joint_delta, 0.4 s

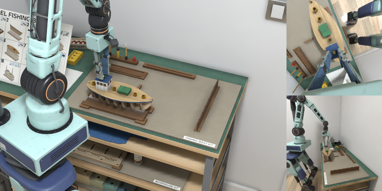R joints 2 9 16 132 -5 39 101, 357 74 974, 1 -1 -100, -99 -12 0, 26. Torso joints 379. Camera -630 -931 2017, 60 49 -64, 64 -77 0

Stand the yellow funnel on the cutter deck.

R466572506368480567524500
